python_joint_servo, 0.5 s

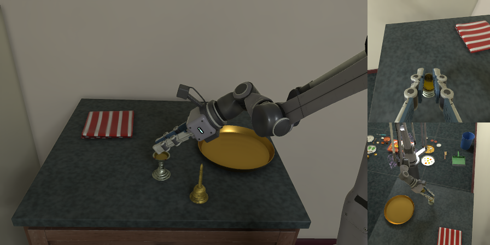R joints 44 9 135 48 70 108, 429 -180 98, 73 26 -63, 33 -94 -1, 14. Camera 104 352 531, 39 -77 -51, -88 -47 4
arm.servo_j([0.759, 0.161, 2.362, 0.831, 1.215, 1.889])
arm.gripper.move(0.014)

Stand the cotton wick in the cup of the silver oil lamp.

arm.servo_j([0.770, 0.198, 2.420, 0.832, 1.224, 1.881])
arm.gripper.move(0.010)
